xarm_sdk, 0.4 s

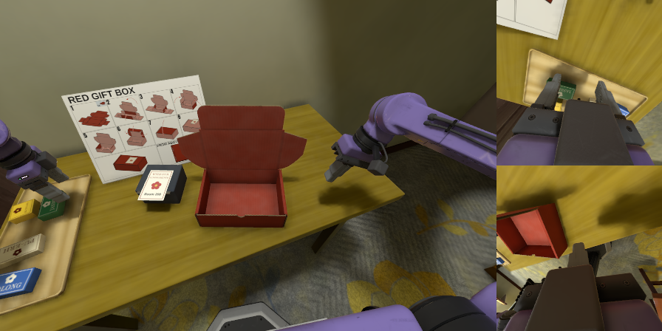R 424 -291 146, 5 34 -94, -16 -93 -34, 0. L 530 463 112, 5 -5 -100, -92 -38 -2, 68. Base. Camera 127 -12 568, 66 -11 -75, -16 -99 0
right.set_servo_cartesian([424.1, -291.4, 146.1, -159.9, 0.5, -9.5])
right.set_gripper_position(0)
left.set_servo_cartesian([530.4, 462.7, 111.8, -178.6, -3.5, -67.6])
left.set_gripper_position(616)
base.move(0.0, 0.0, 0.0)

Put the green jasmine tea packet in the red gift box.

right.set_servo_cartesian([424.3, -291.5, 146.0, -159.9, 0.5, -9.5])
right.set_gripper_position(3)
left.set_servo_cartesian([541.3, 545.5, 80.0, -179.3, -0.6, -79.1])
